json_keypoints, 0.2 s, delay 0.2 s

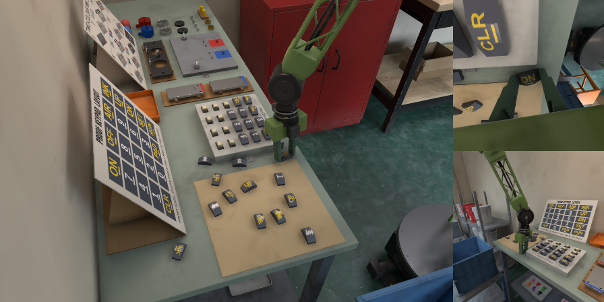R 803 -45 857, -6 14 -99, -92 -40 0, 40. Base. Camera 1039 676 1613, -6 -71 -70, -100 9 0
{"arm": {"points": [810.3, -61.0, 975.3, 830.7, -32.7, 856.6, 775.8, -56.6, 856.6]}, "base": [0.0, 0.0, 0.000]}

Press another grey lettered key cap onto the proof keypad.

{"arm": {"points": [812.8, -63.6, 1007.4, 828.9, -38.9, 888.4, 783.8, -60.0, 888.4]}}
